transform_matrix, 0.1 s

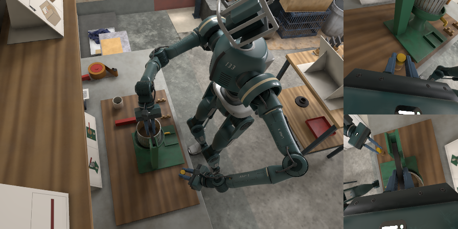R 528 135 1095, 8 52 -85, 99 -15 0, 16. L 433 316 925, 48 -66 -58, -80 -59 0, 24. Base. Camera 691 644 2050, -25 -49 -83, -92 39 5
right matrix: 0.129 0.989 0.076 0.528 0.844 -0.149 0.516 0.135 0.521 -0.002 -0.853 1.095; gripper: 0.016
left matrix: 0.345 -0.804 0.485 0.433 -0.464 -0.595 -0.657 0.316 0.816 0.002 -0.578 0.925; gripper: 0.024
base: 0.000 0.000 0.000

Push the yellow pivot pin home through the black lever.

right matrix: 0.131 0.989 0.072 0.528 0.847 -0.150 0.510 0.135 0.515 -0.006 -0.857 1.094; gripper: 0.034
left matrix: 0.335 -0.829 0.447 0.433 -0.496 -0.559 -0.664 0.316 0.801 0.001 -0.599 0.948; gripper: 0.000
